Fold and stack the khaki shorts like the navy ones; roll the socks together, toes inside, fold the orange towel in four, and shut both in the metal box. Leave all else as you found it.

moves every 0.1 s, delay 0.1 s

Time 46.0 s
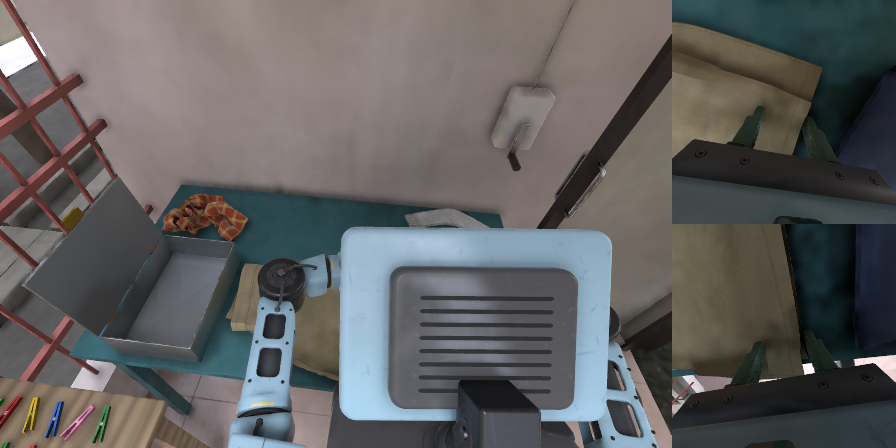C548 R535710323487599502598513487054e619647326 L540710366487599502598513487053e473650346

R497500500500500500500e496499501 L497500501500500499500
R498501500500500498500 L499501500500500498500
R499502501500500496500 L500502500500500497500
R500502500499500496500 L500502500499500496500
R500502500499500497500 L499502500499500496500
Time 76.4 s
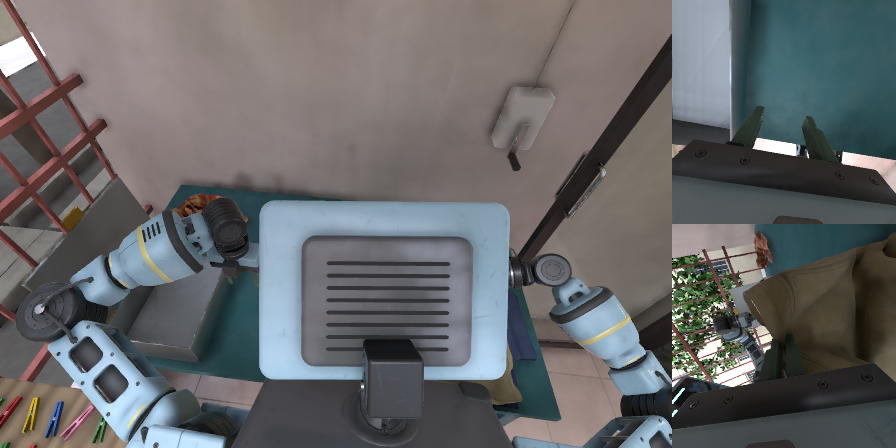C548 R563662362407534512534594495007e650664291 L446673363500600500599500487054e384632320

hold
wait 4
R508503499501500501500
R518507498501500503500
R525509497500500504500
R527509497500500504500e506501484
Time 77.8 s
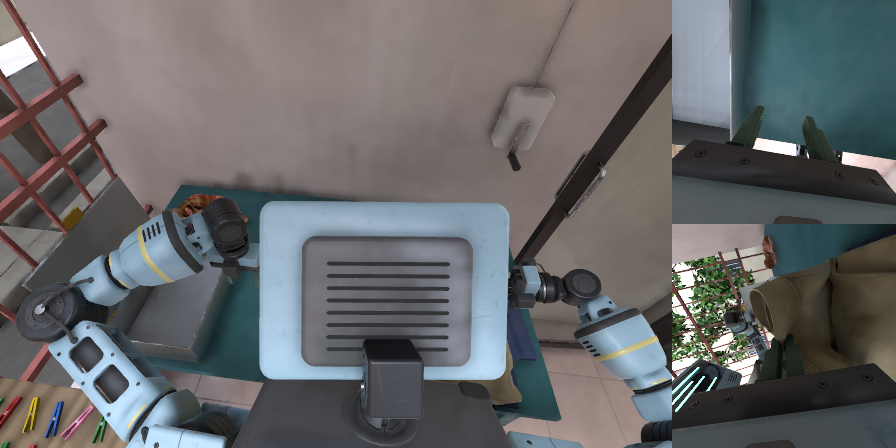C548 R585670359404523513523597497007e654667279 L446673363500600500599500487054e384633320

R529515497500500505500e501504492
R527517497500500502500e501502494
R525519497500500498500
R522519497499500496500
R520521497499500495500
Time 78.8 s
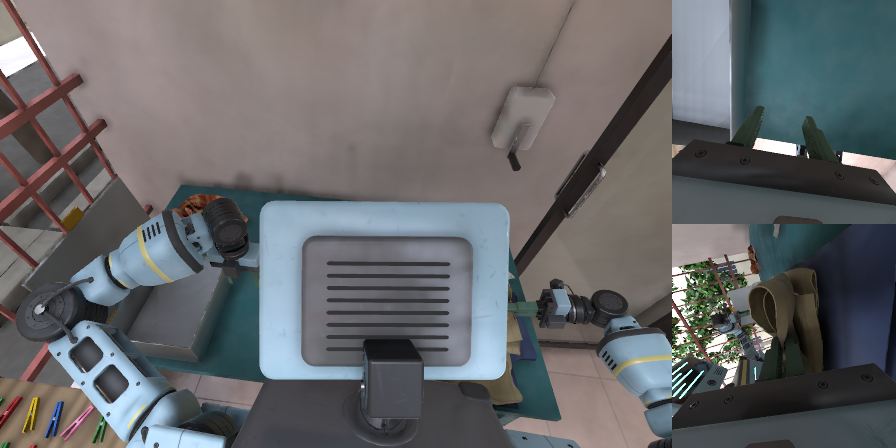C548 R610690356405528513528596497007e655669273 L446673363500600500599500487054e384633320

R512513499499500498500
R507508499500500498500
hold
hold
hold
hold
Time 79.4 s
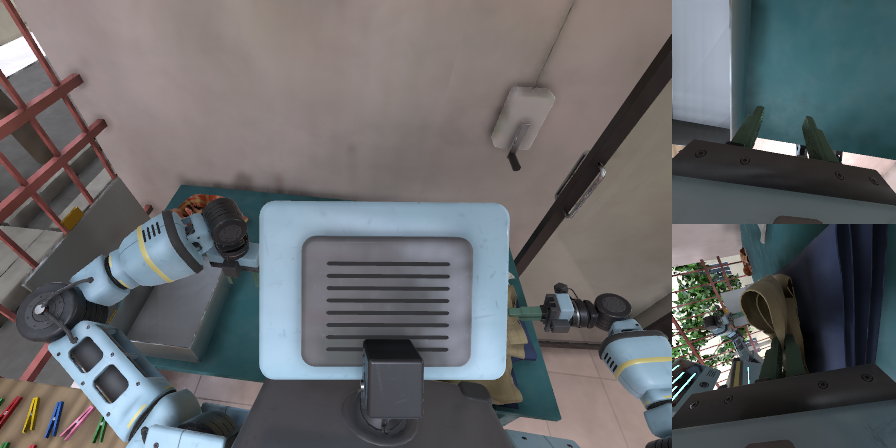C548 R614694356406531513531595496007e655670273 L446673363500600500599500487054e384633320

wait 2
R504502500
R507504499
R507505499
R507505499
hold
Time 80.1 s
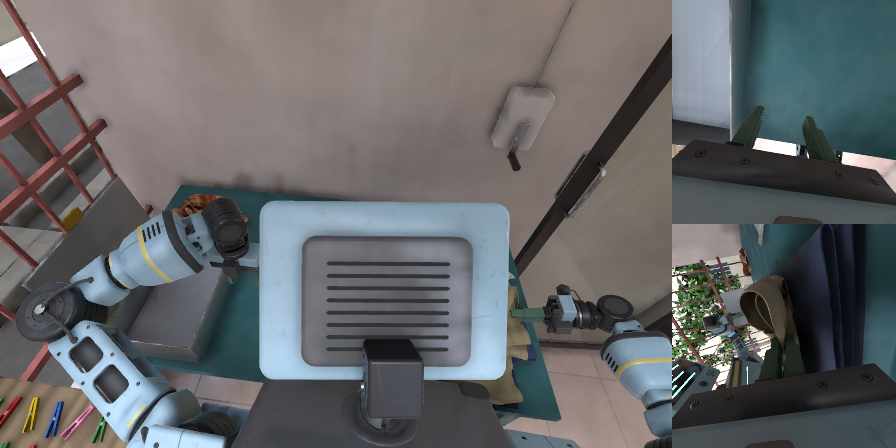C548 R616696356406531513531595496007e655670273 L446673363500600500599500487054e384633320

R502501500
hold
hold
R500500500500500500505
hold
R500499500
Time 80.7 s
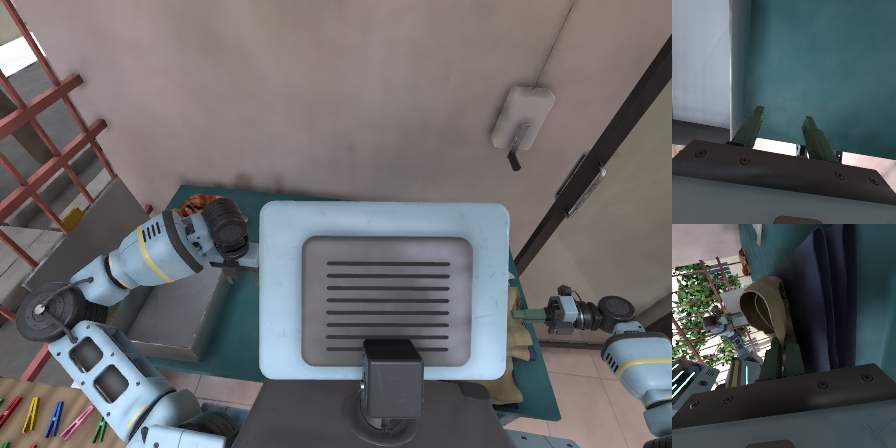C548 R617696356406531513531595496008e654670274 L446673363500600500599500487054e384633320

hold
R500500500500500500514
R500500500
R501499500500500500504
R503498500
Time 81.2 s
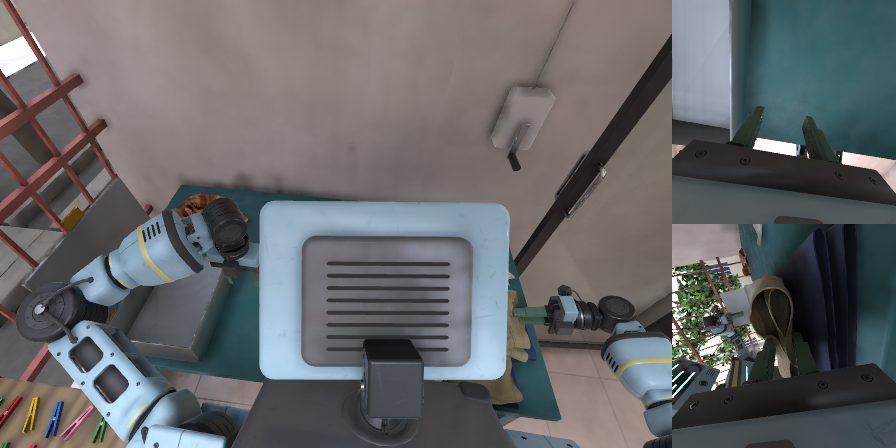C548 R617696356406531513531595496026e654670274 L446673363500600500599500487054e384633320

R506498499
R512499498
R519498497
R524498497e500496504
R525498497500500500503e500496506
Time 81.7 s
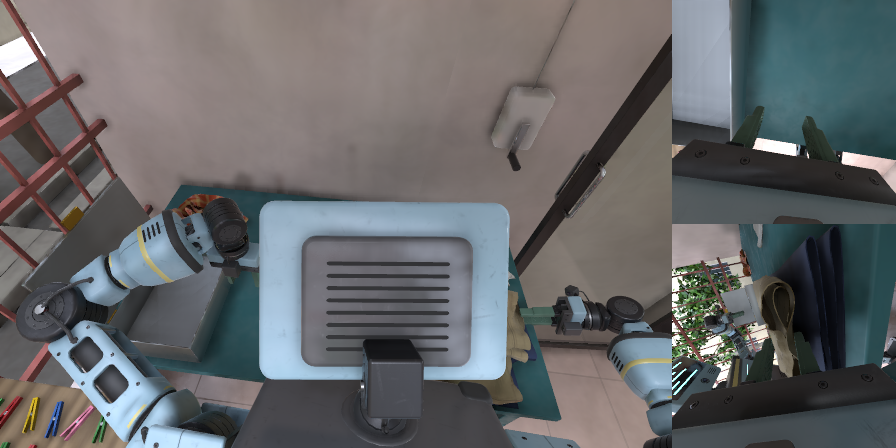C548 R623695355406531513531595496029e654670274 L446673363500600500599500487054e384633320

R520497497
R515496497
R510494499499500495500
R506491499498500490504
R503486499498500487500
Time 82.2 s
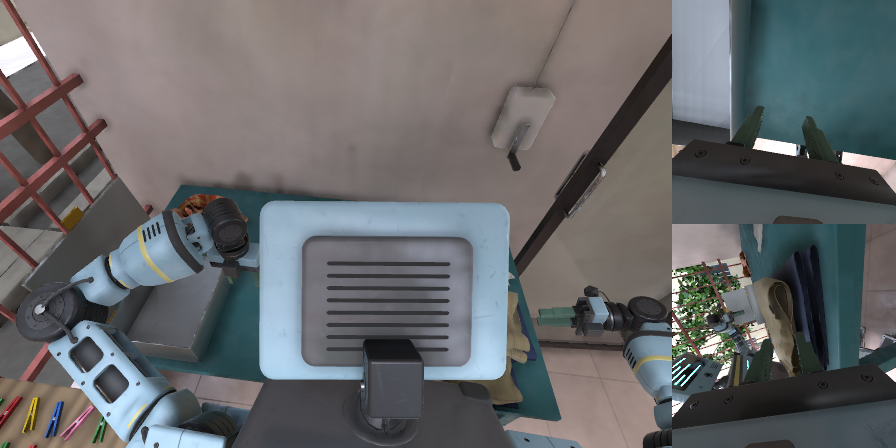C548 R633693354407534513534594495032e655668276 L446673363500600500599500487054e384633320

R503482498498500487500
R503480498499500487500
R502479499499500488504
R502479499498500489500
R502481499498500489500
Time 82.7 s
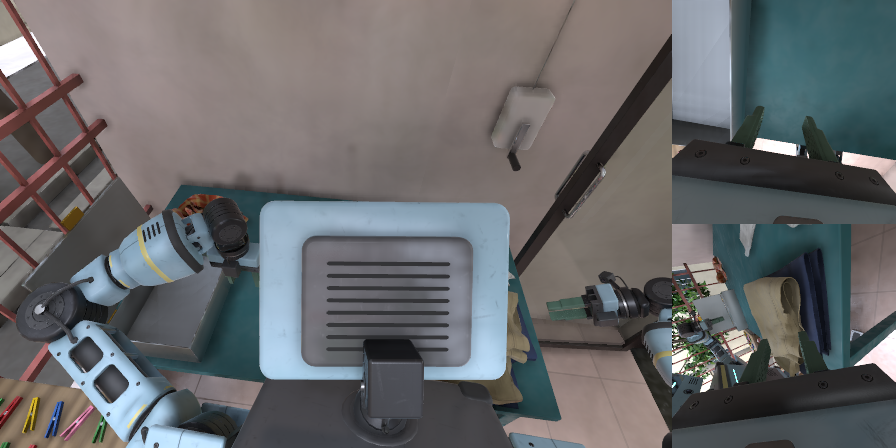C548 R635683353418555512555583493040e657660274 L446673363500600500599500487054e384633320

R501487499499500492500
hold
hold
R495499499500500498500 L510502502
R488498497499499494500 L519504505
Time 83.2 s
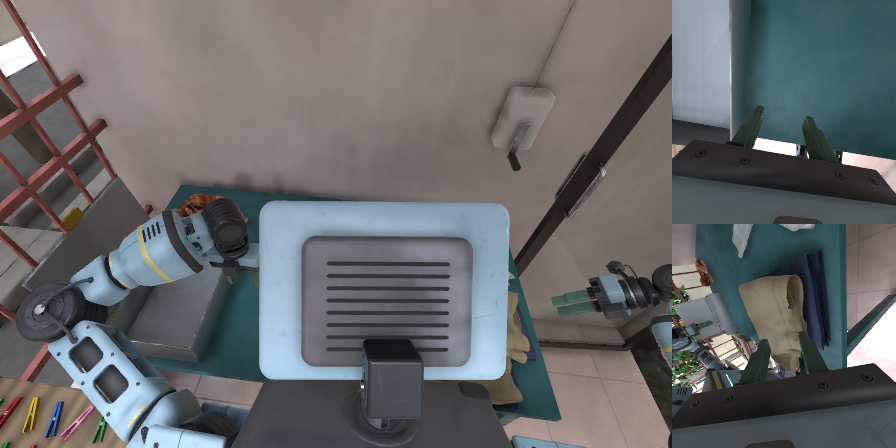C548 R635678352424565510564576491040e657658274 L446673363500600500599500487054e384633320

R485498496499499492500 L525505507
R484497495499500491503 L527505507500500499500
R483497494499501490500 L529506507
R481496494498500490500 L531506508
R480496494498500490500 L533506508e524493520
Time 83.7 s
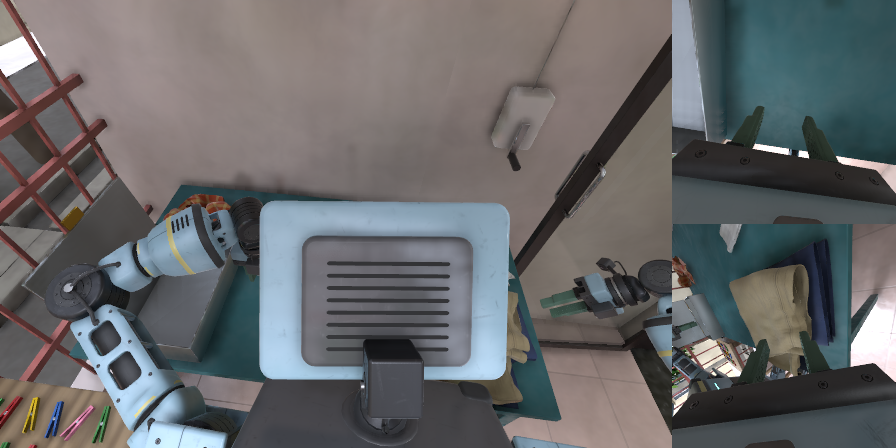C548 R627677350435576509575565490043e658655271 L459676367501600500599499487054e392631330

R479496494498500489500 L535507509
R480496493498500489500 L536507509500500499500
R479495493499500488503 L537507509
R478496493499500488500e498494510 L537507509
R478495493498500488500 L537507510
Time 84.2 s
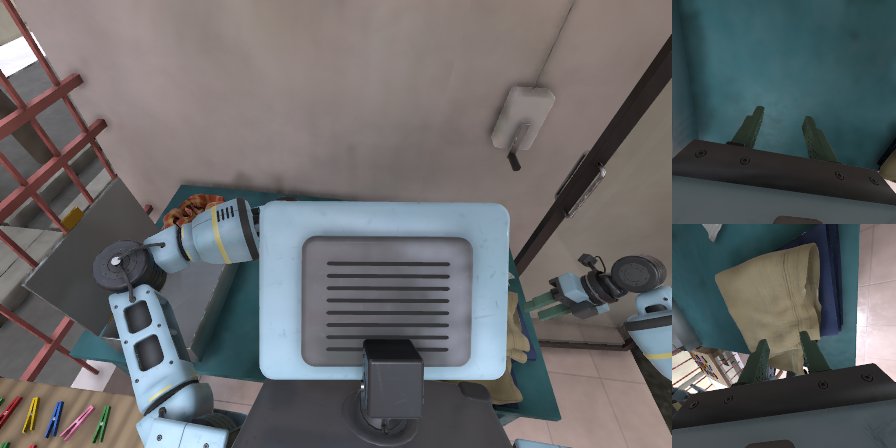C548 R616674346453588507587548488043e657654273 L478679372501600499599499487054e407629342

R478495493498500488500 L537508510500500499500
R478495493498500488500 L537508509e531500513
R479495493498499489500 L536507509e533500512
R481495493498500489500 L534506509e532501510
R481495494498500489503 L534506509501500499500e533502509
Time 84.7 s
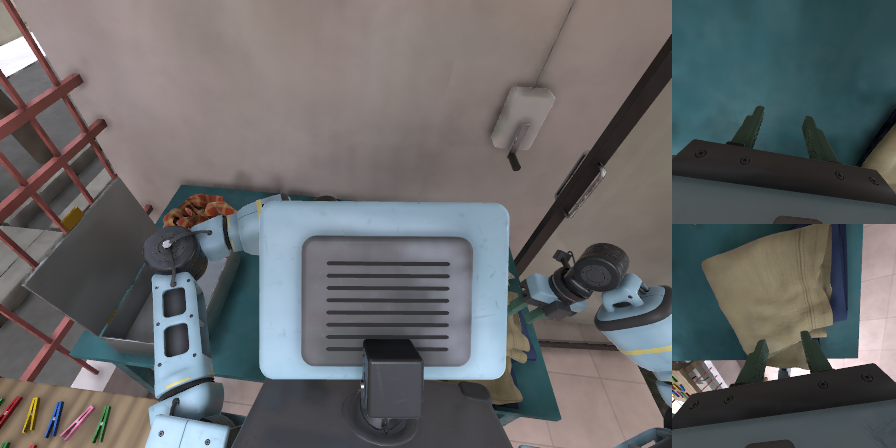C548 R604672343474597504596526487046e655652282 L498683378502600499599498487054e426629350

R481495494498500490500e491490523 L532507508e530502508
R482495495498500490500e492486520 L530506508500500499500
R484495495499500491500e492483517 L528505507
R485496495499499492500e493483514 L525505506
R487497496499499493500e493483512 L521505505
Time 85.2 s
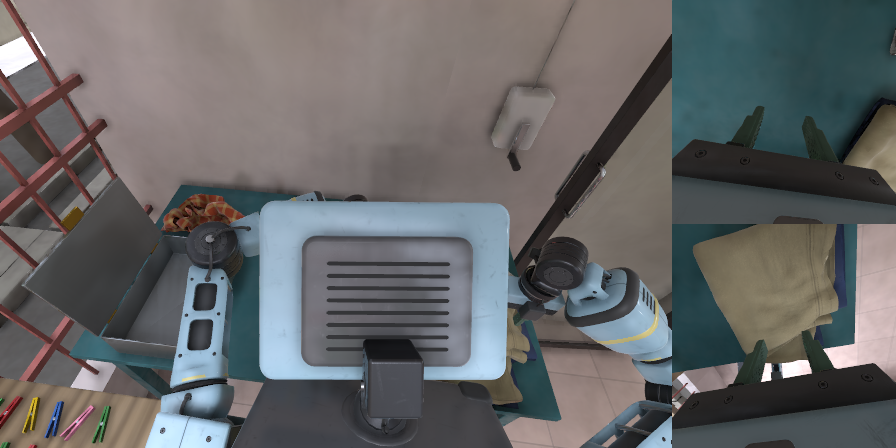C548 R594669339494600501599506486049e650646293 L515687382503600499599497487054e442631354

R493498498 L512502503
R498499499 L504501501
L501500500
hold
hold
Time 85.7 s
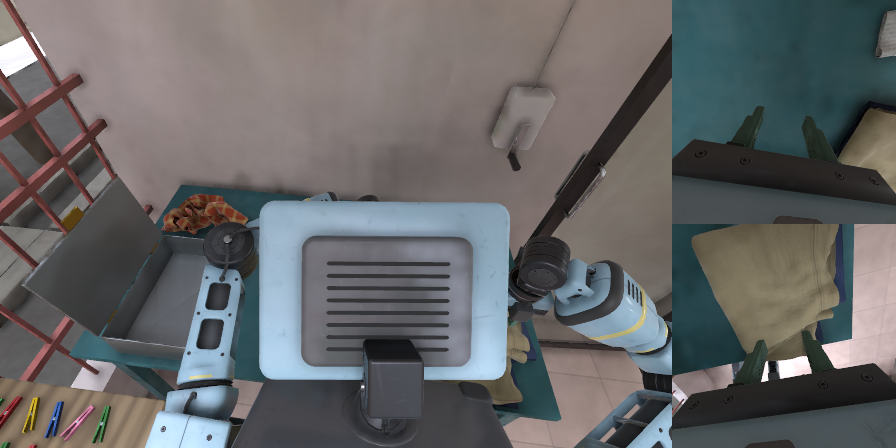C548 R591668338500600500599500487049e649642297 L521688384503600499599497487054e449632355

B503496500
B509491500
B516484500
B521478500
B526474500
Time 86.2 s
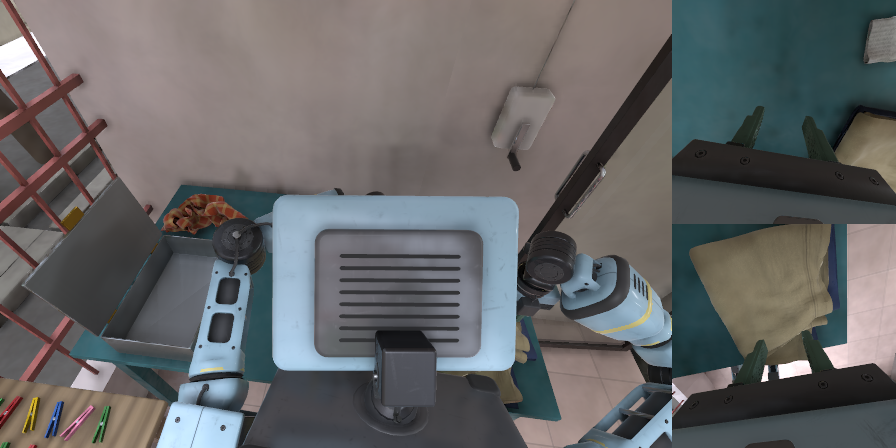C548 R596668342500600500599500487049e653642300 L527688388503600500599497487054e453631358

B530470501
B532468501
B533466500
B533466500
B532467501
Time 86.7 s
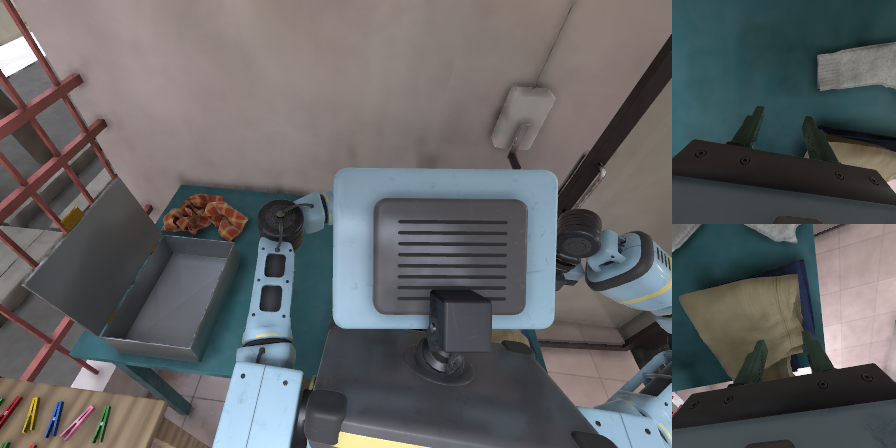C548 R616668357500600500599500487049e671642314 L546688402503600499599497487054e471631372

B529470501
B525475500
B520480500
B515485500
B509491500
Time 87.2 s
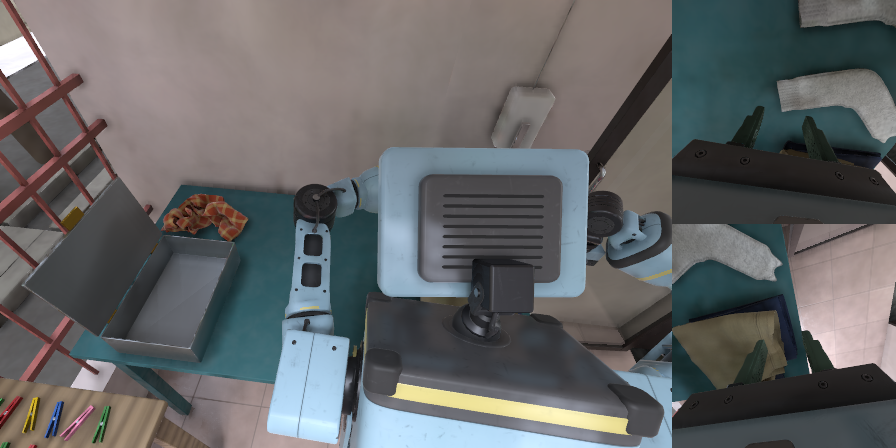C548 R632668369500600500599500487049e689642327 L562688415503600499599497487054e488631385

hold
hold
L499503499 B500500500
L500509500
L500515500
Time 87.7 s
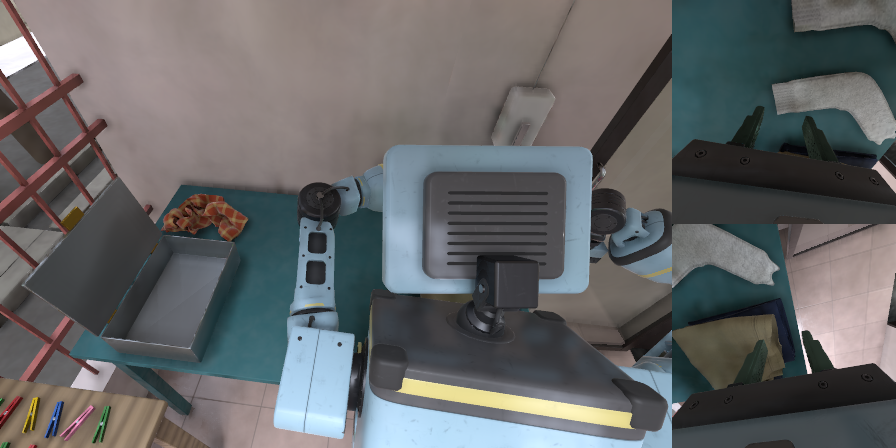C548 R633668370500600500599500487049e691642329 L563689416503600500599497487054e491632387

L499518499
L499520499
L499522500
L499523500
L499523500500501500497
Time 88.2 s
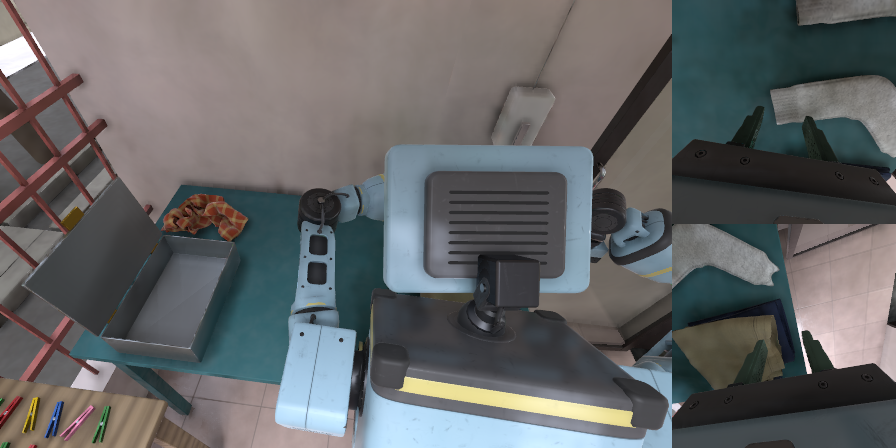C548 R633668370500600500599500487049e691642329 L563700415503600499599497487054e490637388

L499522499e501507501
L500518499
L500514499501500500500
L500510500
L500506500
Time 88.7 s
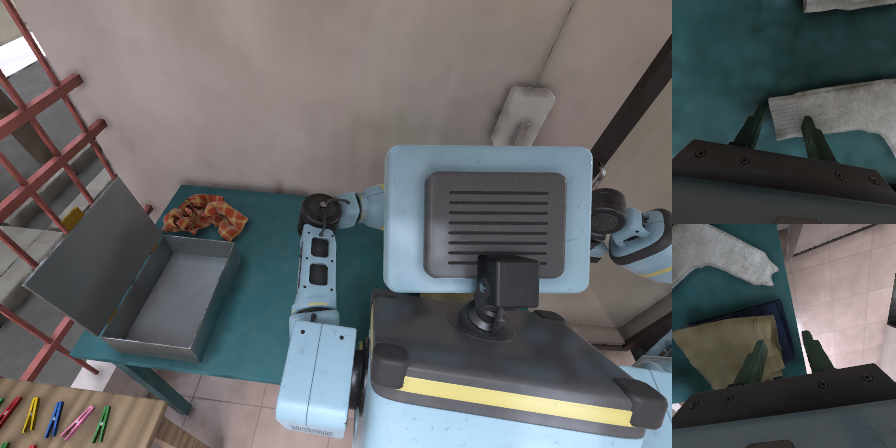C548 R633668370500600500599500487049e691642329 L563710415503600500599497487051e491642388

L500502500
hold
hold
L501501500500500501494
L503501500500500501488
L503501499500500500500
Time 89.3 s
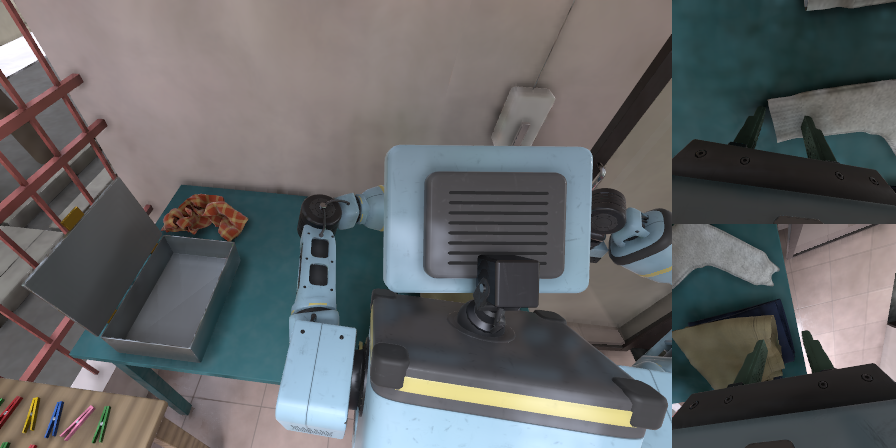C548 R633668370500600500599500487049e691642329 L563710415503600500599497487047e491643388

L503501499500500500490
L504501499500500500490
L504501500499500500495
L504501500499500499500
L503501500500500499493
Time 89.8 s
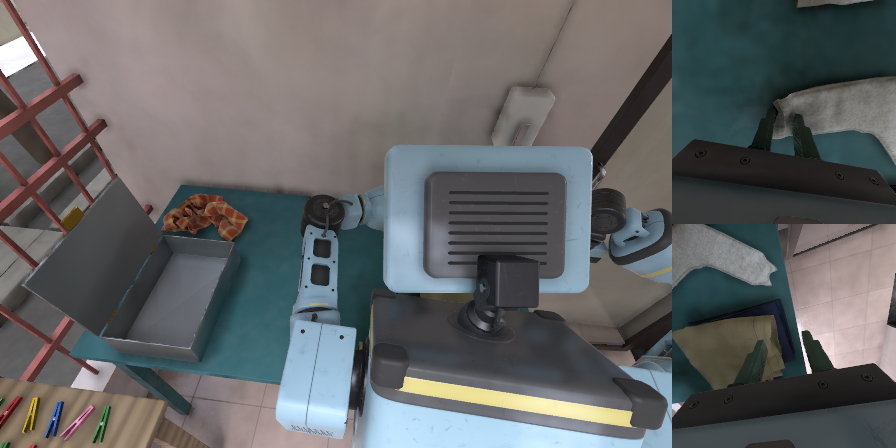C548 R633668370500600500599500487049e691642329 L565710415503600500599497486024e493643388

L503501499
L503502499500500499493
L504501499
L503501500500500499497
L504502500499500498500
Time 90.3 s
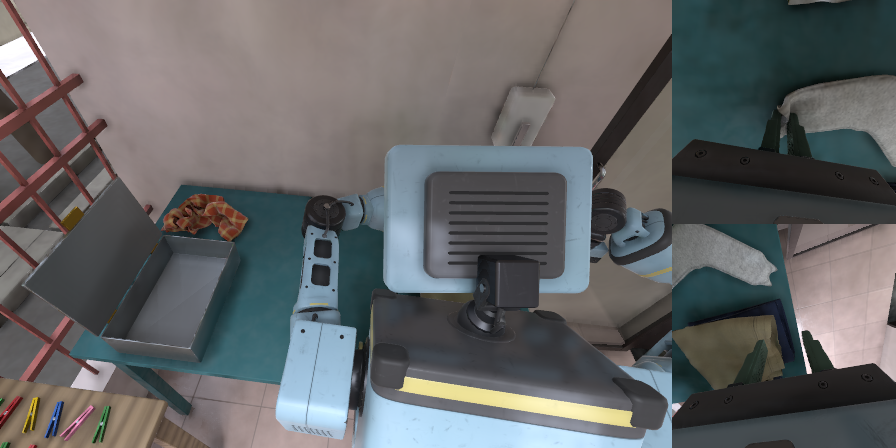C548 R633668370500600500599500487049e691642329 L567710414505600500599495486011e493643388

L503501500
hold
hold
L500501500500500500495
hold
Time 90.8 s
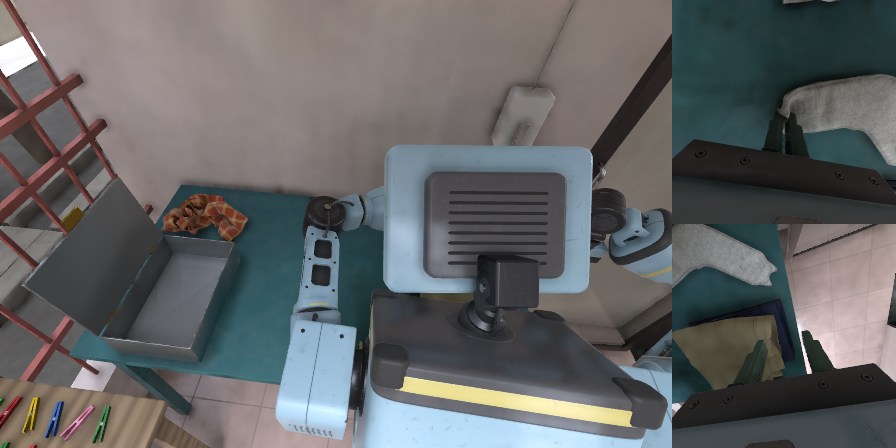C548 R633668370500600500599500487049e691642329 L568710414507600499599493487006e493644388

hold
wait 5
L500492500
L500481500500500499500
L500473500
L499471501500500499500e496484498
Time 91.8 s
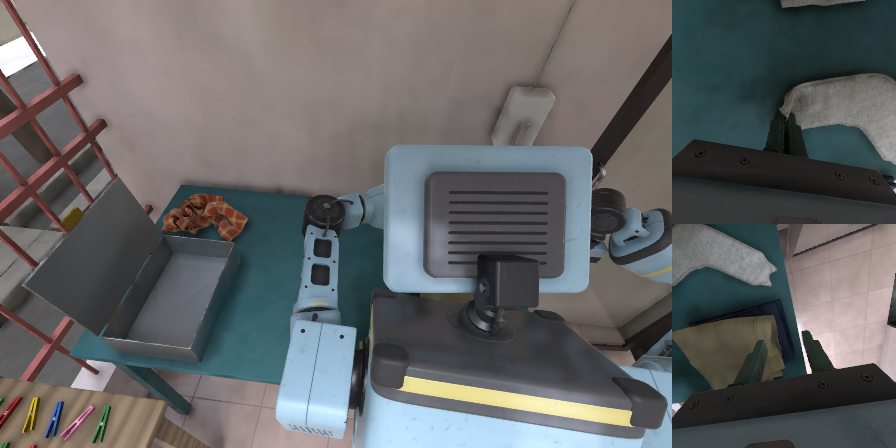C548 R633668370500600500599500487049e691642329 L568707414508600499599492487004e493642388

L499470501500500499500e497483498
L499468501499500499500e496483497
L498466501499500499500
L497464502500500498500
L497464501500500498500
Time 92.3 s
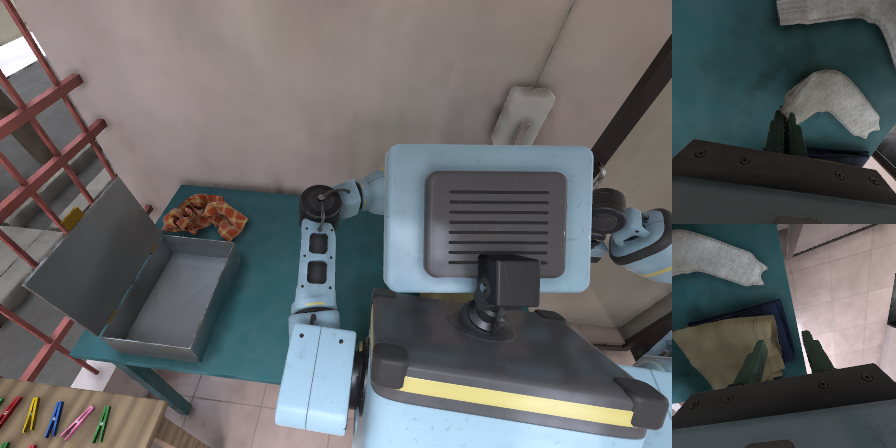C548 R633668370500600500599500487049e691642329 L568689415510600499599490487004e491633387

L496463501
L496462501500500499500
L495462501500500498500e497481495
L494461501499499498500e498479494
L493459501499497499500
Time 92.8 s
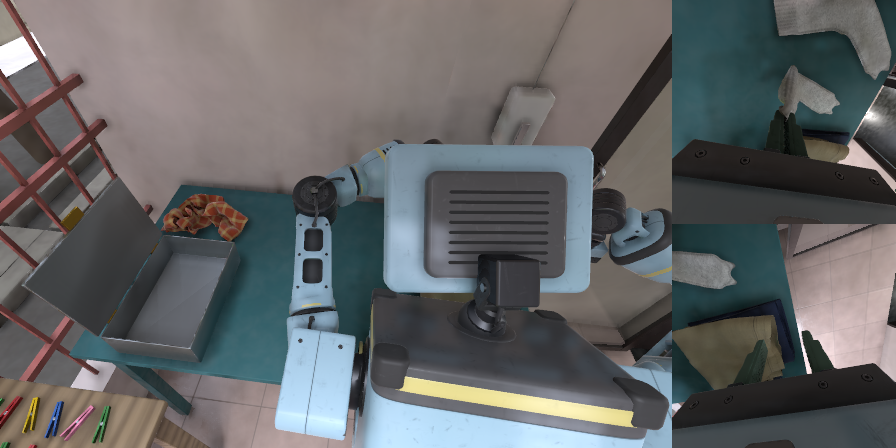C548 R633668370500600500599500487049e691642329 L566669416513599499598487487004e489625385

L491457501500496499500
L488456501500496499500
L486456501500496499500
L485460501500496499500e495481491
L483466501500495499500e492483491
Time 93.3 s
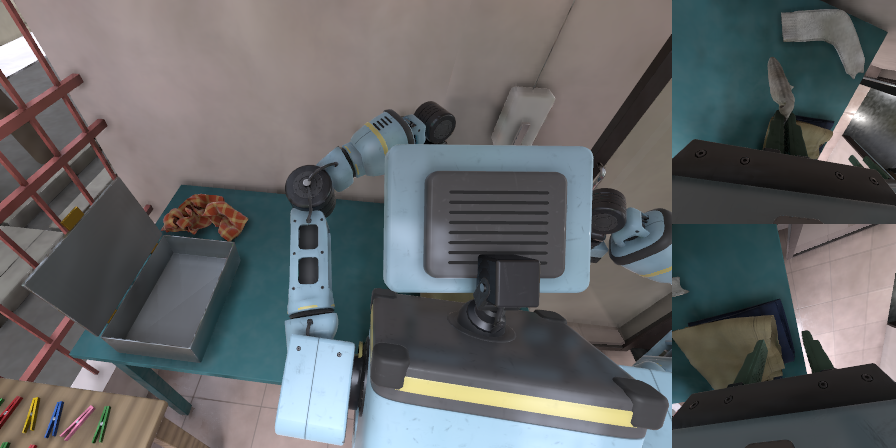C548 R633668370500600500599500487049e691642329 L560645416516599499599484493004e487615381

L481474501500495499500
L480485501500495499500
L479493500500495499500
L476499499500494500500
L473501497500493500500
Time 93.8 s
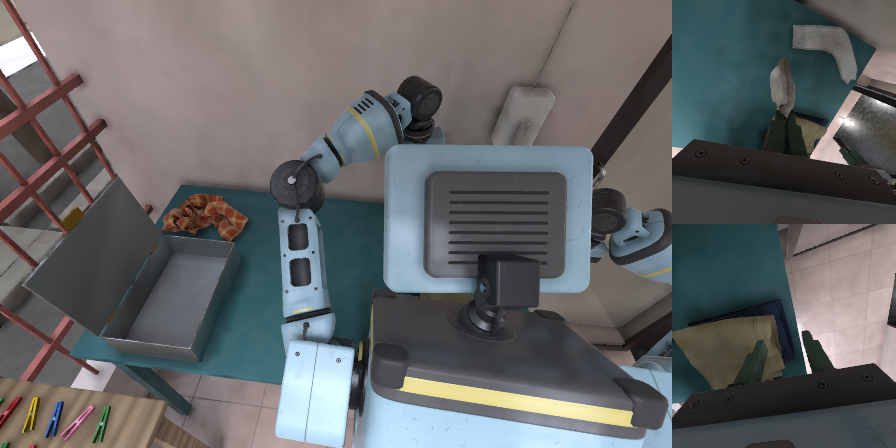C548 R633668370500600500599500487049e691642329 L549633416518598501598482502004e480609378

L471501496500493500500
L471501496499494500500e472502492
L472502495499494500500e474500491
L473502495500494500500
L476502496500495500500
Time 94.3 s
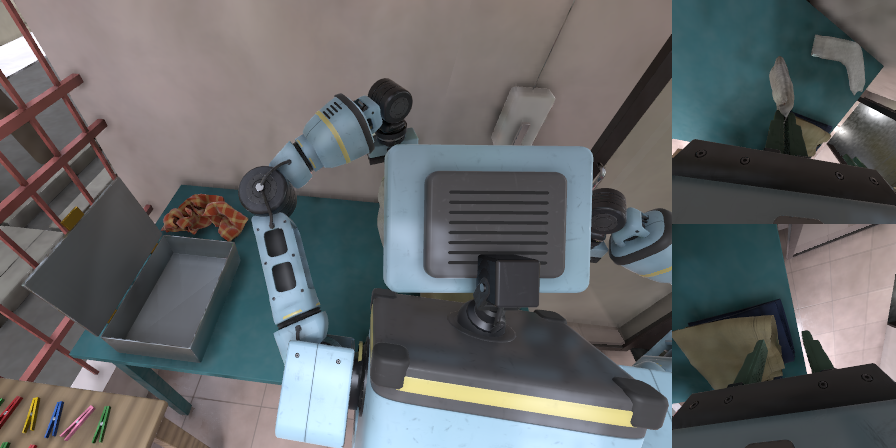C548 R633668370500600500599500487049e691642329 L534634414518598503597482515004e466611374

L479501497500495500500
L488500499
L496500500
L500500500
hold
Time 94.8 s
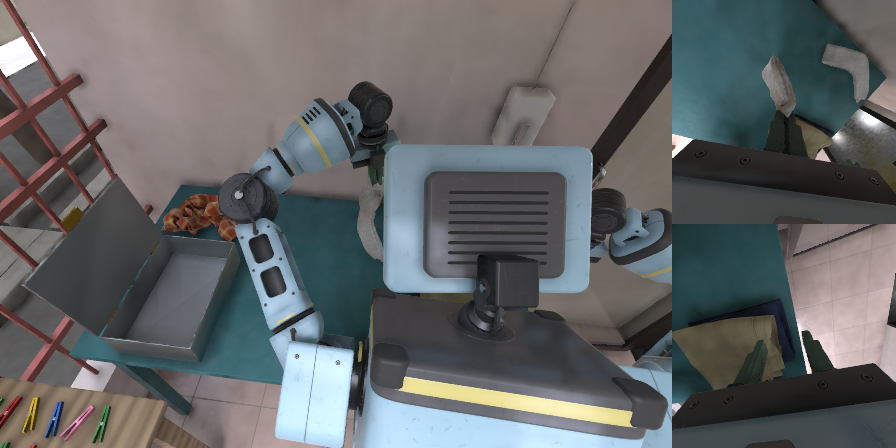C548 R633668370500600500599500487049e691642329 L525634412517598504596482521004e458612371

hold
hold
hold
hold
hold
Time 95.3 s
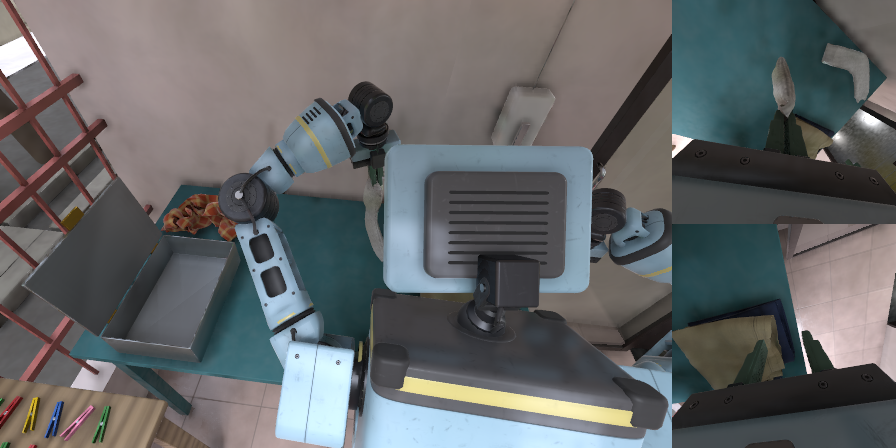C548 R633668370500600500599500487049e691642329 L525634412517598504596482521004e458612371

hold
hold
hold
hold
hold
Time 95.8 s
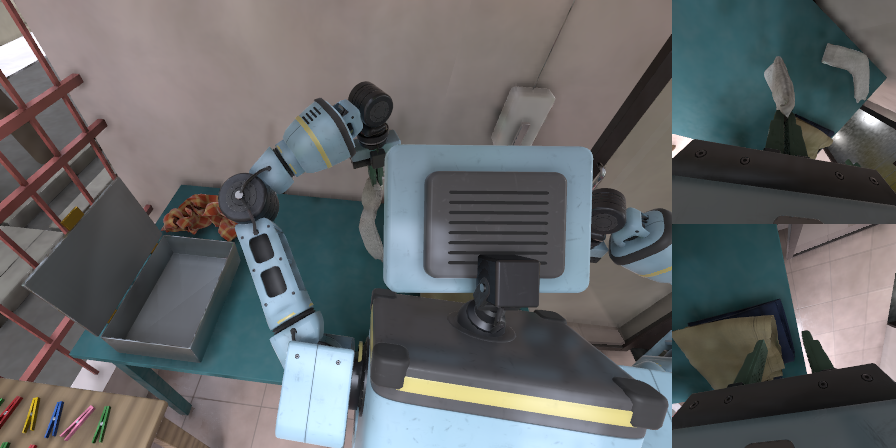C548 R633668370500600500599500487049e691642329 L525634412517598504596482521004e458612371

hold
hold
hold
hold
hold
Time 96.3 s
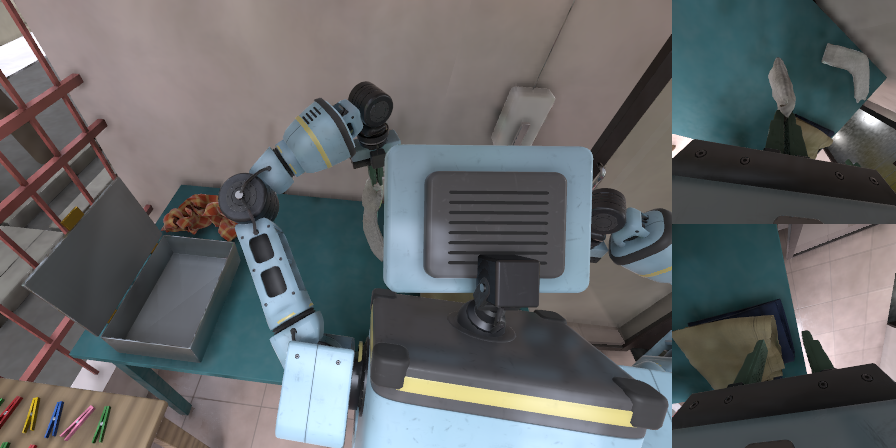C548 R633668370500600500599500487049e691642329 L525634412517598504596482521004e458612371

hold
hold
hold
hold
hold
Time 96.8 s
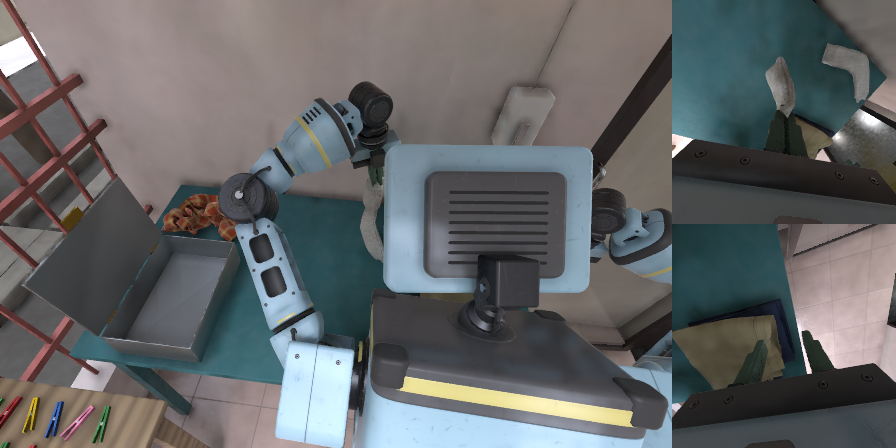C548 R633668370500600500599500487049e691642329 L525634412517598504596482521004e458612371

hold
hold
hold
hold
L496504499
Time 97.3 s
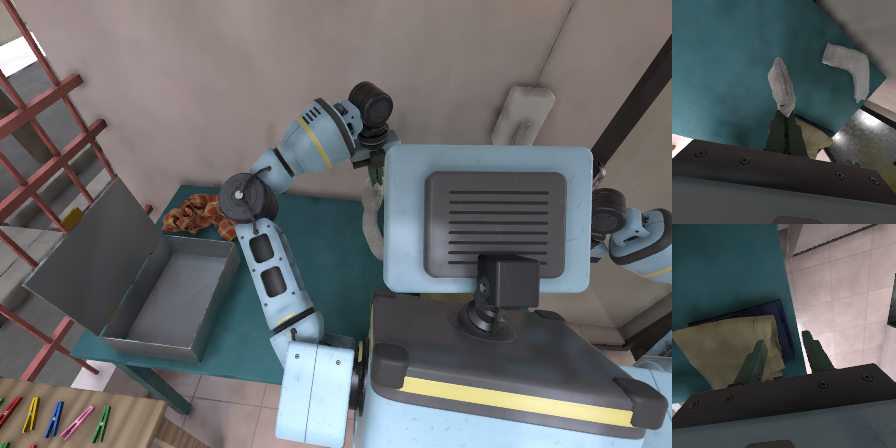C548 R633668370500600500599500487049e691642329 L525634412517598504596482521004e458612371

L492509498
L490511498500500499500
L491511499
L490512498500500499500
L489513498
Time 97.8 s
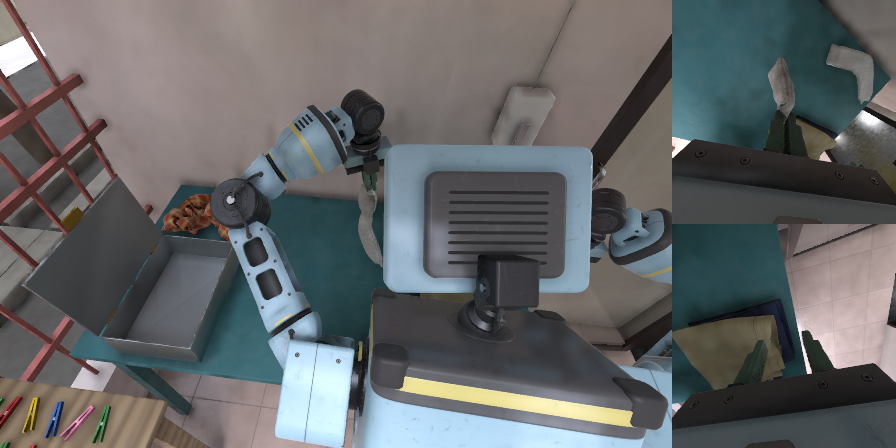C548 R633668370500600500599500487049e691642329 L522638411518598504596481521004e453615370

L488513498500500499500
L487514497500500498500
L486516497500500498500
L484518497500500497500e480510489
L481519497501500496500e476512485
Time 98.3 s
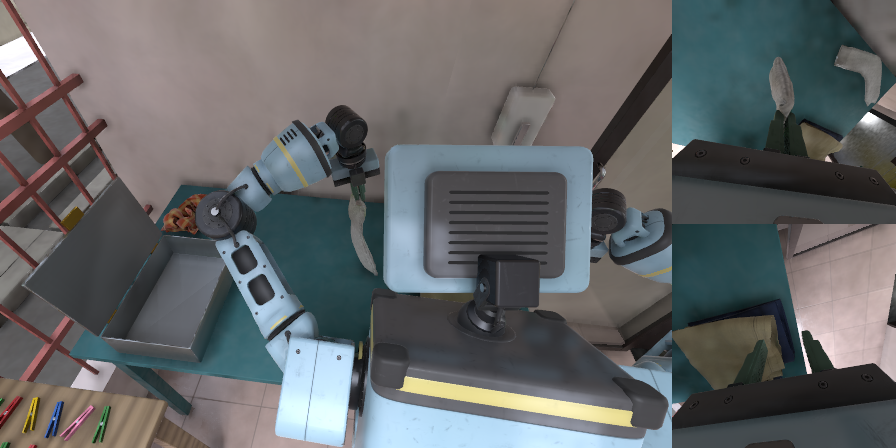C548 R633668370500600500599500487049e691642329 L515646410521598505596479521004e445621367

L478521496501500495500
L477523495501500495500
L475524495501500495500
L473525495501500495500
L472526495501500495500
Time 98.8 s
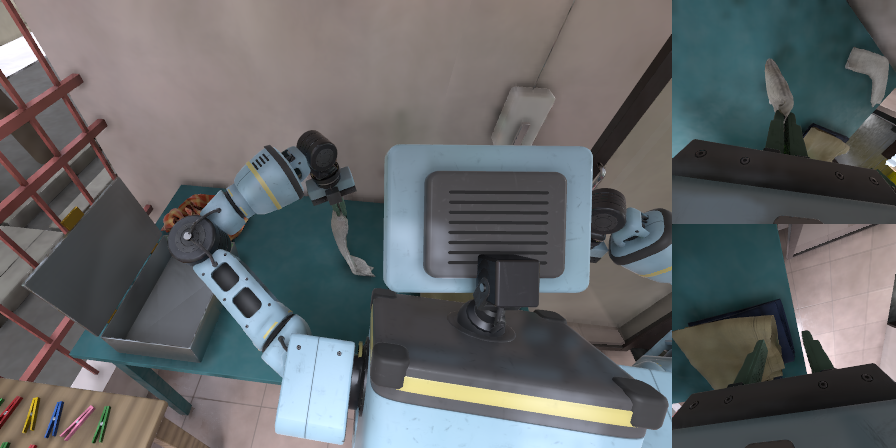C548 R633668370500600500599500487049e691642329 L503658407529595507593470520004e431631357

L472526495501500495500
L473527495501500495500
L474526495501500495500
L474525495500500495500
L475524495500500496500
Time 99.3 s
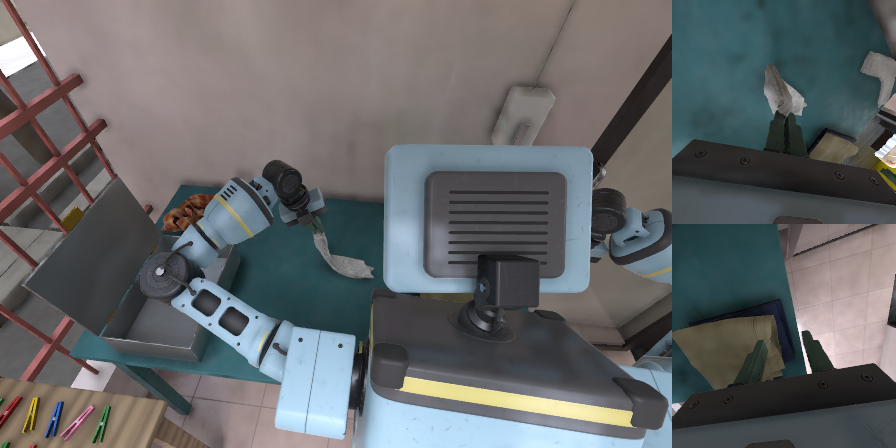C548 R633668370500600500599500487049e691642329 L488673404538592509590461519004e419641342

L476523495501500496500
L477523495501500496500
L477523496501500496500
L478522496501499496500
L479521496501499496500
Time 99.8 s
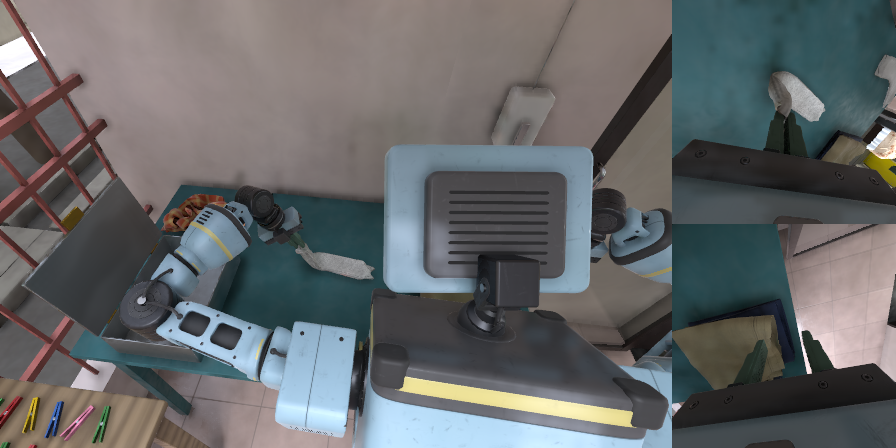C548 R633668370500600500599500487049e691642329 L475686401545589510587454518004e414647329

L479521496500500497500
L479521496500500497500
L481519496501500497500
L481518496501500497500
L482518497500500497500
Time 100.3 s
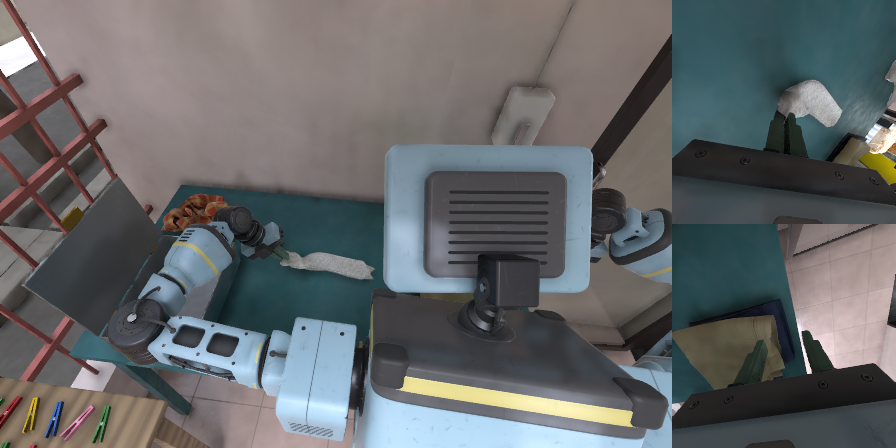C548 R633668370500600500599500487049e691642329 L463697399551585511583448518004e412648319

L483518497501500497500
L484517497501500497500
L485514497500500497500
L491509498
hold
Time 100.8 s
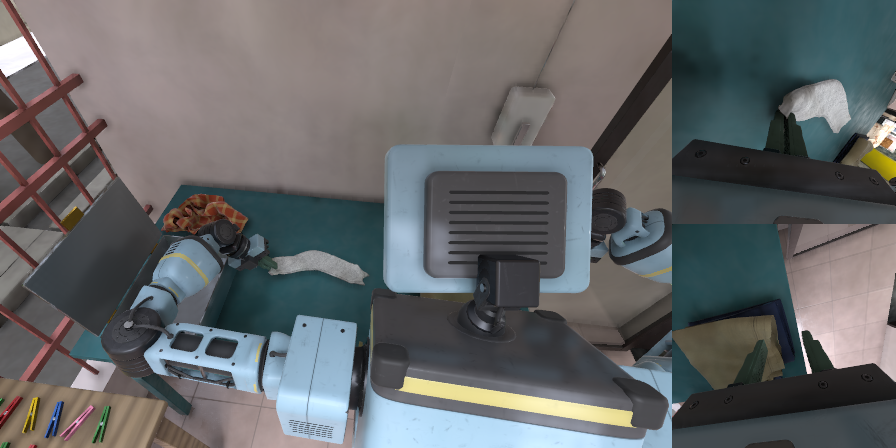C548 R633668370500600500599500487049e691642329 L454706397555583512581444517004e411649316

hold
hold
L499501500499500501510
L499501500499500505519
L499498500499500508500
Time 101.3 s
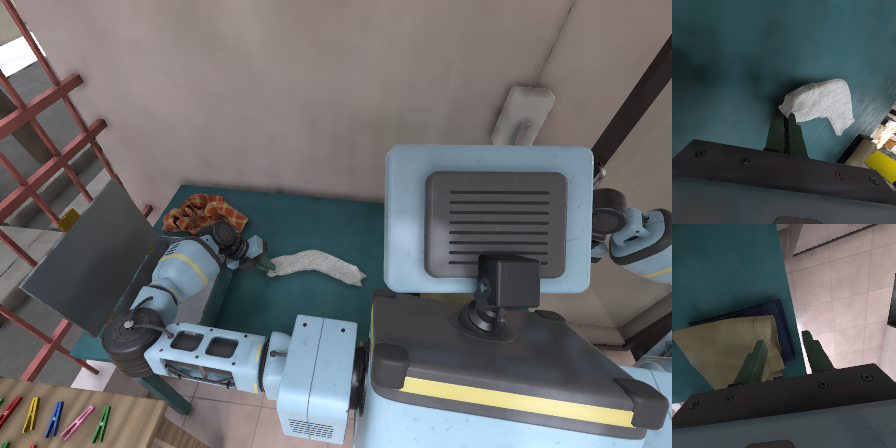C548 R633668370500600500599500487049e691642329 L453707397553584511582445518007e411649316

L499497500498499509514
L499496501498499510500
L499495501498500510506
L500490501498501509500
L502486501498502509505
